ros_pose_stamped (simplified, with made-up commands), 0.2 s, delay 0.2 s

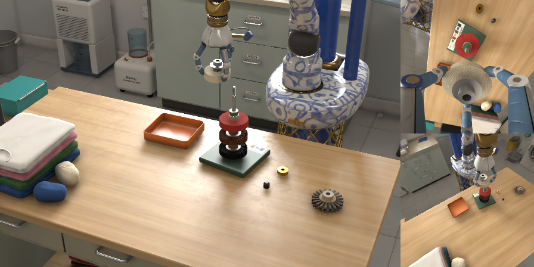R 494 -142 320, 0 0 -100, 98 -22 0, 75, tips 0 -49 147, 39 22 146, -38 21 146. Base. Camera 2023 522 1105, -77 -37 -52, -42 91 -2
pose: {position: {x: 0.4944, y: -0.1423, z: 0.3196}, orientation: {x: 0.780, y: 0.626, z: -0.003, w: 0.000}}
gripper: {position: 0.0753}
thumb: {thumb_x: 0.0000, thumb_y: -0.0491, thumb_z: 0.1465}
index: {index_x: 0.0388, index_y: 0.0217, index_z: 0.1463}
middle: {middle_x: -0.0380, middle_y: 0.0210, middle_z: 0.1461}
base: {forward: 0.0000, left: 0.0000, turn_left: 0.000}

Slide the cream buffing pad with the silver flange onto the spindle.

pose: {position: {x: 0.4902, y: -0.1312, z: 0.3164}, orientation: {x: 0.779, y: 0.626, z: -0.001, w: -0.006}}
gripper: {position: 0.0605}
thumb: {thumb_x: 0.0000, thumb_y: -0.0445, thumb_z: 0.1459}
index: {index_x: 0.0339, index_y: 0.0176, index_z: 0.1453}
middle: {middle_x: -0.0334, middle_y: 0.0180, middle_z: 0.1456}
base: {forward: 0.0001, left: 0.0000, turn_left: 0.000}
